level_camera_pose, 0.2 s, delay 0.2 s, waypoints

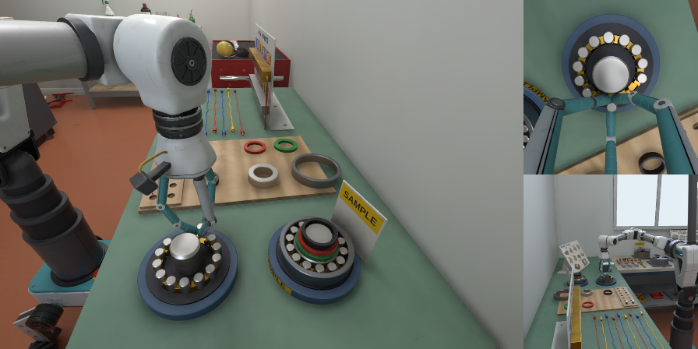R -103 351 292, 0 100 0, -64 0 77, 10, tips 0 -6 199, 6 3 199, -18 11 199. Base. Camera 1270, 2 60 80, 100 -3 0
R474588323500600500436500577010t500500500i500500500m500500500 B500500500

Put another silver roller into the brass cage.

R474590323500600500436500577000t500502499i495499498m506497499
